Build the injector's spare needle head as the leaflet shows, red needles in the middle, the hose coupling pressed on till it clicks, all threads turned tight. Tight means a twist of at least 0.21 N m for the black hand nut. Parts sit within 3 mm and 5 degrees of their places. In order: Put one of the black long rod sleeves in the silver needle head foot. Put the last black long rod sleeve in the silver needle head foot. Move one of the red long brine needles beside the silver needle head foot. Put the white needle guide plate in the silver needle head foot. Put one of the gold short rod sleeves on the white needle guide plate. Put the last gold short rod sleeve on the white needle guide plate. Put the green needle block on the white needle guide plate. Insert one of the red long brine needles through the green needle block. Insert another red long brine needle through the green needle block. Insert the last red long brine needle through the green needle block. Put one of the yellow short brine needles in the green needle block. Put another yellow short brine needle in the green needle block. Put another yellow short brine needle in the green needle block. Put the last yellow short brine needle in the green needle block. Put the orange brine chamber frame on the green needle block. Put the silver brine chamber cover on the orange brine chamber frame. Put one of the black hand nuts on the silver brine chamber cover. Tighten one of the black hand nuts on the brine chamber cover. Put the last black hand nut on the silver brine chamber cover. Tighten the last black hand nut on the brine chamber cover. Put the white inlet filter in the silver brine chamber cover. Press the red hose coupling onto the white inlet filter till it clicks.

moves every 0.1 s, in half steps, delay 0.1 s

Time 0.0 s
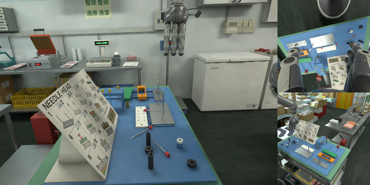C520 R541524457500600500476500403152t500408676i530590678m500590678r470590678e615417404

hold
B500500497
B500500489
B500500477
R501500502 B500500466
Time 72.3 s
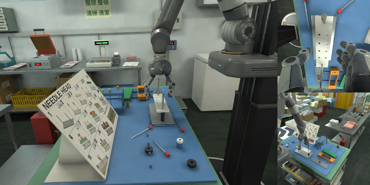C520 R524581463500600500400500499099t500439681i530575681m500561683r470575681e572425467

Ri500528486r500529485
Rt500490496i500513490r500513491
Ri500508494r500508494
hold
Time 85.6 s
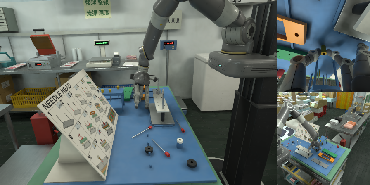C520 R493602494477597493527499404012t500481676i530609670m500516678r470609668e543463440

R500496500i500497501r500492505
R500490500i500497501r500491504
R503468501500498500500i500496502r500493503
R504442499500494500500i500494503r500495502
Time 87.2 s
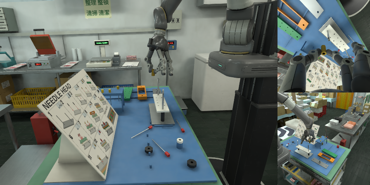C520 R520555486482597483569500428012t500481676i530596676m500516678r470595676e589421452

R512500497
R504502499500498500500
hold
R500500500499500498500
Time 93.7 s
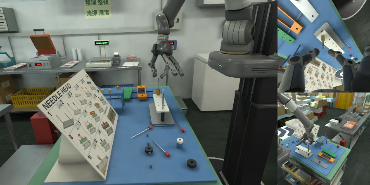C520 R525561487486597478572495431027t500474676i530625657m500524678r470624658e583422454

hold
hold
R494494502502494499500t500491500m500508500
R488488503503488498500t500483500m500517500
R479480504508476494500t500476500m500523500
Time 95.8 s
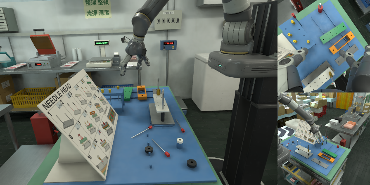C520 R485556498470590531559492580103t500436676i530624657m500562678r470624658e574430445

R476500511507464514500
R481500508504472514500
R482500509503474512500
R482498509502474511500
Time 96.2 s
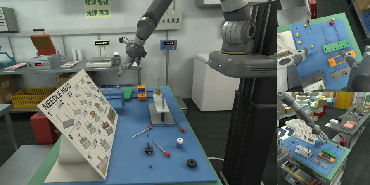C520 R478556500452584526533490594103t500436676i530624657m500562678r470624658e574426458

R485500510501476512500
R487498509501478512500
R486498507501478512500
R483498507499478510500e497500564
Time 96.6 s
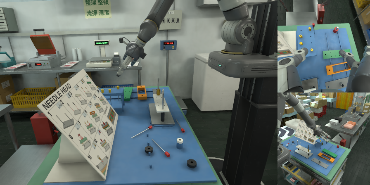C520 R474556502442580518515489598103t500436676i530624657m500562678r470624658e573424473

R484500508501476509500
R482502509501474512500
R481500511499472513500e495510571
R479500512497470514500e492514563
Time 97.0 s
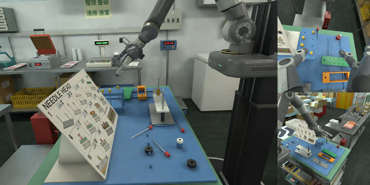C520 R470556503434575507497488599103t500436676i530624657m500562678r470624658e572425486

R478502510497470514500e488518558
R472502512497466514500e485524560
R468502517497458517500e480534574
R465502519493454519500e474542575
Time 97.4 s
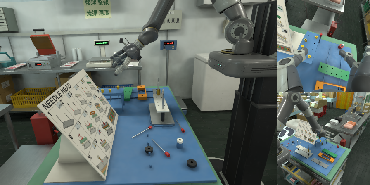C520 R464556505427568490475487596103t500436676i530624657m500562678r470624658e570428499

R458502521490448521500e464560582
R452504522488440522500e455580591
R453512524486442522500
R455522523485446520500
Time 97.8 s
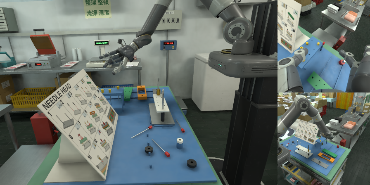C520 R455556508428555458442485580103t500436676i530624657m500562678r470624658e562441516

R463542517487456516500
R473564513491466511500
R484588508494480509500
R491604504496490505500
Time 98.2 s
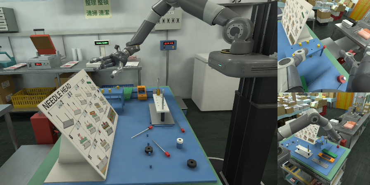C520 R447564511442543431419483557103t500436676i530624657m500562678r470624658e551465531

R496602501
R499588498
R502562499
R501538502
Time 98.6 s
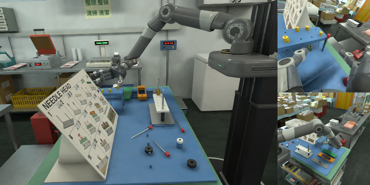C520 R446586512445540427417482553103t500436676i530624657m500562678r470624658e545485535

R501518502
hold
hold
hold
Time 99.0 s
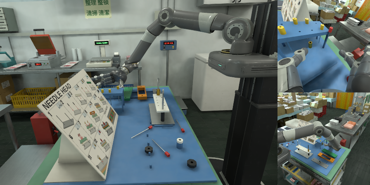C520 R446591512445540427417482553103t500436676i530624657m500562678r470624658e544489535

hold
hold
hold
R500504493
R499508484
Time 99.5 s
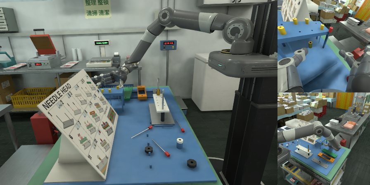C520 R446591512444540427417482553103t500436676i530624657m500562678r470624658e544489535

R497516471498500501500
R498522461
R497524456
R494522458
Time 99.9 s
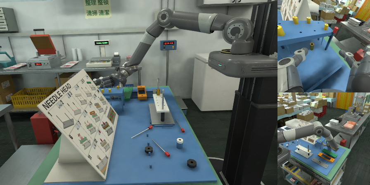C520 R446595505444540427417482553103t500436676i530624657m500562678r470624658e543491534

R488522465
R482520469
R479520473
R481520475
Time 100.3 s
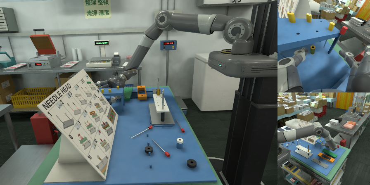C520 R442600497444540427417482553103t500436676i530624657m500562678r470624658e540494530

R481518475
R482516481
R484510494
R489504505
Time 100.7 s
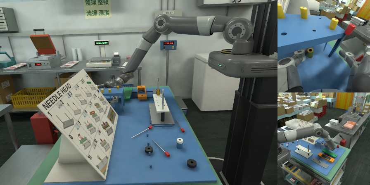C520 R438603493444540427417482553103t500436676i530624657m500562678r470624658e537499527

R489500512
R487500513
R487500513
R489500512
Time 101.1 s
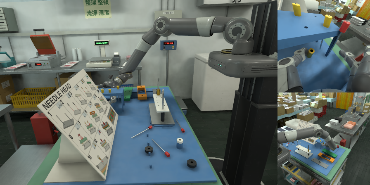C520 R436604495444540427417482553103t500436676i530624657m500562678r470624658e536502527

R490500514
R490500514
R489500512
R491500508
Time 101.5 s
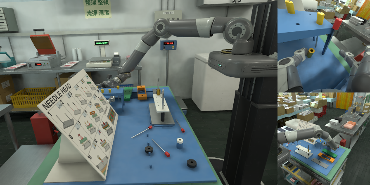C520 R433604498444540427417482553103t500436676i530624657m500562678r470624658e536504527

R498500504
Rt500500499
hold
hold
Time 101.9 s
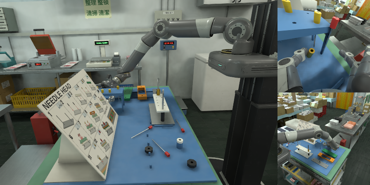C520 R433604499444540427417482553103t500436676i530624657m500562678r470624658e536505527

hold
hold
Rt500500501
hold
hold
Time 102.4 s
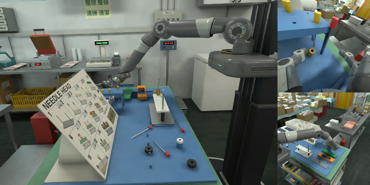C520 R433604499444540427417482553103t500435675i530624657m500562678r470624658e536505527

hold
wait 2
R499500498
R499502496
R499504496
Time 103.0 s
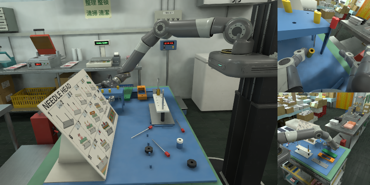C520 R433604499444540427417482553104t500435676i530624657m500562678r470624658e536505527

hold
R497502499
R493500504
R492500510
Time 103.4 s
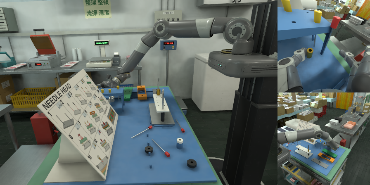C520 R432604498444540427417482553104t500435676i530624657m500562678r470624658e536506526

R492502513
R492500513501502502500
R492500513
R490502514t500502499
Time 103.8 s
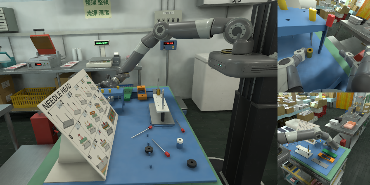C520 R431604500444540427417482554104t500435676i530624657m500562678r470624658e536508526

R492502513
R493502512
Rt500502500
hold
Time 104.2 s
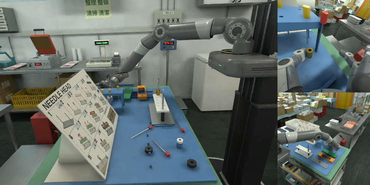C520 R429604503444540427418482554103t500435675i530624657m500562678r470624658e536511527

R500500500
hold
Rt500502501
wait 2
R497500502
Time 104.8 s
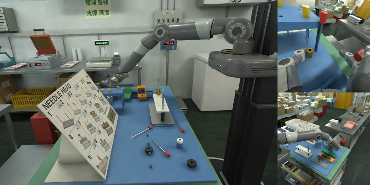C520 R429604503444540427418482554103t500436676i530624657m500562678r470624658e536511527

R496500505
R493500507t500501500
R492500510
R491500511500498500500
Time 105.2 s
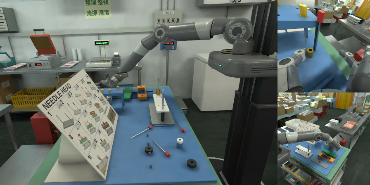C520 R428604504444540427418482554102t500436676i530624657m500562678r470624658e536512527

R490500514
R492500513t500499500
R493498512
R500492507
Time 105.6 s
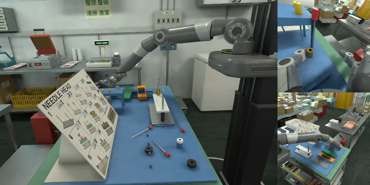C520 R426604507444540427417482553103t500436676i530624657m500562678r470624658e536516526

R511484505
R520472515
R525466527
R521472524
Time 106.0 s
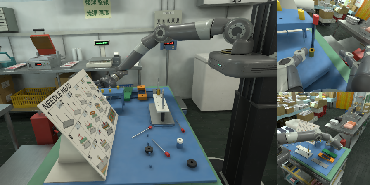C520 R429600510444540427418482554103t500436676i530624657m500562678r470624658e537511528

R514484514
R508494504
hold
hold
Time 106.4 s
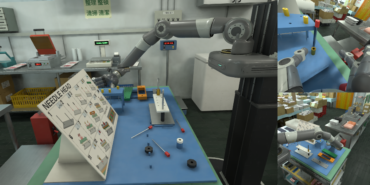C520 R431597513444540427417482553103t500436676i530624657m500562678r470624658e539506531

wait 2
Rt500508500m500491500
R502498499501500497500t500512500m500488500
R504498499503500493500m500488500
R506498498504498492500t500507500m500488500
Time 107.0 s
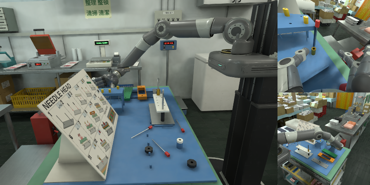C520 R432597513445540427417482553090t500441676i530624657m500555678r470624658e539506531

R508498497504498492500t500504500m500488500
R508498497506498491500t500505500m500488500
R509498499505498489500t500511500m500488500
R509498496505500489500t500512500m500488500
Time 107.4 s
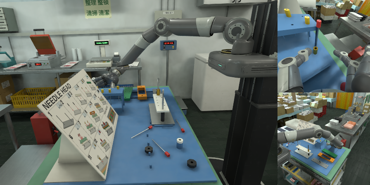C520 R433596512448546428416486552069t500448676i530624657m500541678r470624658e538502529

R509498496506500491500t500512500m500488500
R508496497506498491500t500512500m500490500
R509498499503498491500t500513500m500495500
R506498498503498491500t500513500m500496500
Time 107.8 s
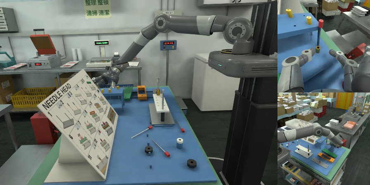C520 R435596512452552430415490551042t500462676i530624657m500527678r470624658e537497526

R508498497505498489500t500502499i500499501m500496499e498488494
R508498494506498491500t500504498i500495504m500490497r500498502
R509498496506498491500t500502500i500501500m500499500r500501499
R508496497505498489500t500506499i500499501m500497499r500499500
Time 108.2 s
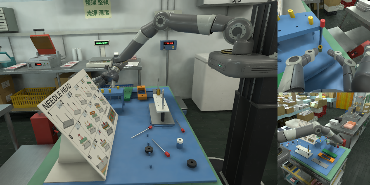C520 R437596511457558431413495550027t500471676i530623658m500520677r470624658e536494525

R507498500503498491500t500508498i500494505m500494498r500496503
R506498498504498492500t500499500i500501499m500502501r500502498
R505500497t500499501i500503497m500506502r500503497
R503500498502500496500r500508493
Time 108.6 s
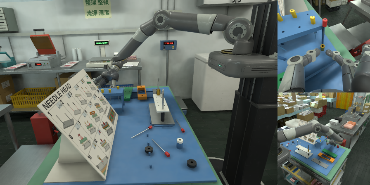C520 R439596511462563432413499549017t500476674i530620661m500516676r470617663e535492522

R503500501t500500501
hold
hold
hold
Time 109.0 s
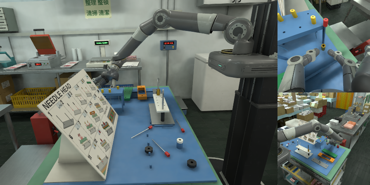C520 R439596511463564433413500549025t500475676i530624657m500523678r470623659e535491522

Rr500503497
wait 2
R496504493
R493512486
R488520479
R485524474
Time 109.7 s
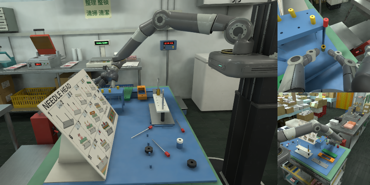C520 R438597509463564433413500548025t500475676i530624657m500523678r470622659e535492521

R488524475
R489520481
R493514486
R496508491
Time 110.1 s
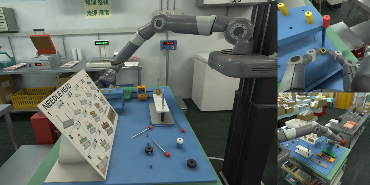C520 R435602504463564433412500548025t500475676i530624657m500523678r470622659e533497518

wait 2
R500500500
hold
Rt500504500m500496500r500502498
Rt500505500
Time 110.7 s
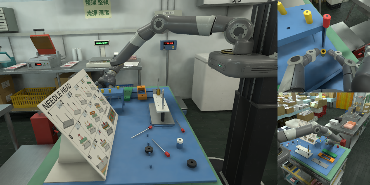C520 R435603503463564433413500549025t500475676i530624657m500523678r470622659e532498518

Rt500505500m500495500
Rt500505500m500495500r500503497
Rt500505500m500495500
Rt500501500m500499500
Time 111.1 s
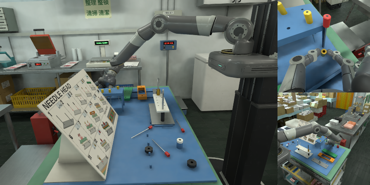C520 R435603503463564433413500548015t500480676i530624657m500518678r470621660e532498518

Rt500503498i500498502m500494497r500502498
Rt500506497i500495504m500489495r500499501
Rt500508496i500493506m500487494r500495504
Rt500508497i500492506m500488495r500493506
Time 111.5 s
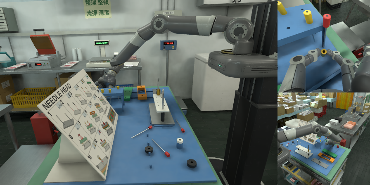C520 R435603503463564433413500549013t500481675i530621659m500517678r470619662e532498518

Ri500492506r500492506
Ri500492506m500488496r500493505
Ri500492505
Ri500492505r500499501
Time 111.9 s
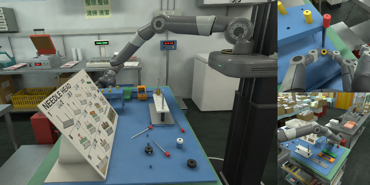C520 R435603503463564433413500548012t500482675i530612667m500517678r470608670e532498518

R500496500i500492505m500487495
R500490500i500492505
R500478500i500492504
R500468500i500492504
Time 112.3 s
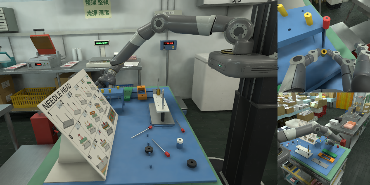C520 R435601503463564433413500549012t500482675i530602673m500517678r470608670e532497518

R500456500500498500500
R502448499
R502442499
R500436500
